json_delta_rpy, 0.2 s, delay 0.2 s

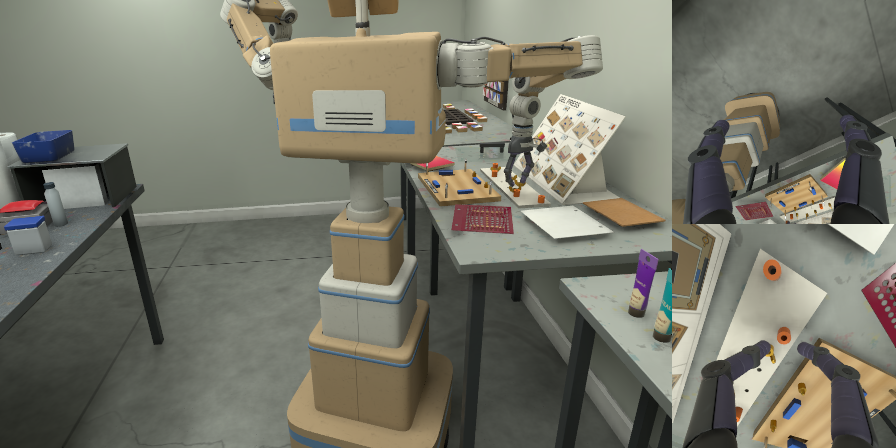R 308 -407 883, 0 0 -100, -77 64 0, 31, tips 0 -24 146, 0 24 147. L 392 428 1131, 0 0 -100, 99 -12 0, 126, tips 0 75 146, 0 -74 147. Base. Camera -1275 -420 1412, 85 35 -40, 35 -93 -6

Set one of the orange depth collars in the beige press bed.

{"right": {"position": {"x": -0.8, "y": 0.6, "z": -13.3}, "rotation": {"roll": -0.2, "pitch": 0.1, "yaw": -0.3}}}
